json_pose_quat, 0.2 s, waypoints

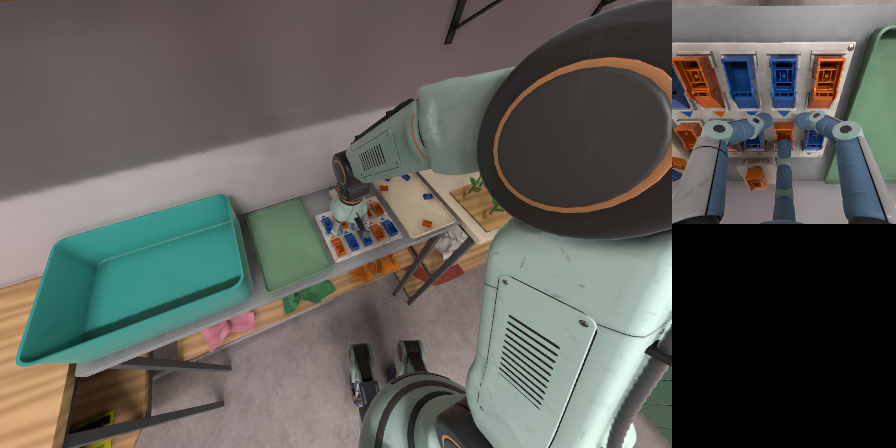R 418 156 39, 11 4 -99, 18 98 6, 34, tips 0 -24 146, 21 12 146, -24 14 151. Camera 50 206 592, 56 -3 -83, -6 -100 0
{"arm": {"position": [0.418, 0.156, 0.039], "rotation": [0.052, 0.093, 0.994, 0.023], "gripper": 0.034, "thumb": [0.000, -0.024, 0.146], "index": [0.021, 0.012, 0.146], "middle": [-0.024, 0.014, 0.151]}}

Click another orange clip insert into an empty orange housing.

{"arm": {"position": [0.419, 0.150, 0.050], "rotation": [0.044, 0.119, 0.992, 0.022], "gripper": 0.035, "middle": [-0.024, 0.014, 0.149]}}
